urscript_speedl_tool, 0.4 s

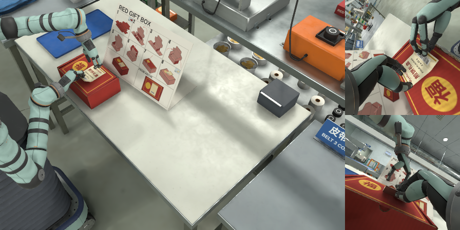R -392 964 981, 35 63 70, 60 -72 34, 0, tips 13 32 104, 18 40 105, 3 43 105. L -350 957 1047, -13 98 16, -72 -21 67, 30, tips 13 -18 104, 18 -61 106, 4 -61 105. Base. Camera 1870, -1 78 62, 100 1 0

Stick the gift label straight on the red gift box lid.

speedl(in_tool([0.001, 0.000, 0.001, 0.01, 0.01, -0.01]), a=5) # right
rq_move(255) # right
set_thumb([0.000, 0.000, 0.000]) # right
set_index([0.000, 0.000, 0.000]) # right
set_middle([0.000, 0.000, 0.000]) # right
speedl(in_tool([0.004, -0.011, 0.043, 0.00, 0.00, 0.00]), a=5) # left
rq_move(161) # left
set_thumb([0.000, 0.000, 0.000]) # left
set_index([0.000, 0.000, 0.000]) # left
set_middle([0.000, 0.000, 0.000]) # left
set_base([0.000, 0.000, 0.000])
